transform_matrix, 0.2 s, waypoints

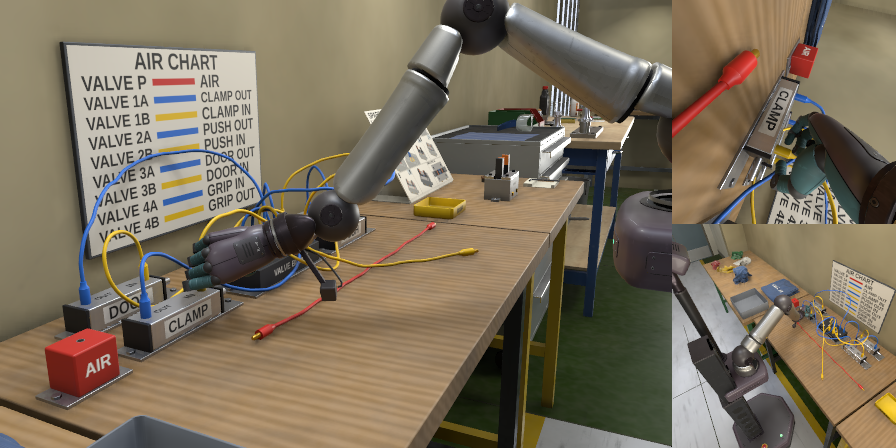R 728 282 59, 87 -19 -45, 21 98 -1, 14, tips 17 26 107, 17 68 108, 6 43 75, -10 41 65, -22 39 59. Base. Camera 126 967 366, 45 -86 -24, -89 -46 -2
matrix: -0.443 0.210 0.871 0.728 0.089 0.978 -0.191 0.282 -0.892 -0.007 -0.452 0.059; gripper: 0.014; thumb: 0.017 0.026 0.107; index: 0.017 0.068 0.108; middle: 0.006 0.043 0.075; ring: -0.010 0.041 0.065; little: -0.022 0.039 0.059
base: 0.000 0.000 0.000

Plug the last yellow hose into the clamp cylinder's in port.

matrix: -0.499 0.175 0.849 0.682 0.057 0.984 -0.169 0.285 -0.865 -0.036 -0.501 0.084; middle: 0.006 0.044 0.075; ring: -0.010 0.041 0.066; little: -0.021 0.039 0.059
